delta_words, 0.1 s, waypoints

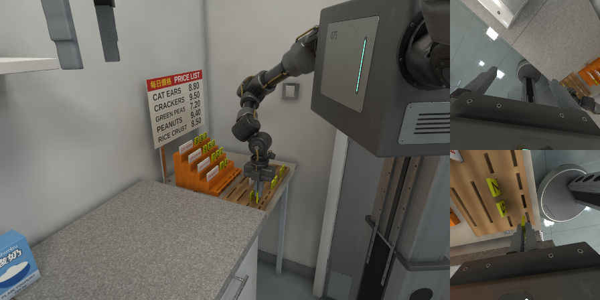R 119 552 882, -1 100 0, 89 1 -46, 5. L -169 13 359, 0 100 0, -3 0 100, 110. Base. Camera 1435, -1 38 92, 100 2 0

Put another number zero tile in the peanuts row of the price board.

R left 29 up 46 away 96 tipaway 0 close 5 L right 0
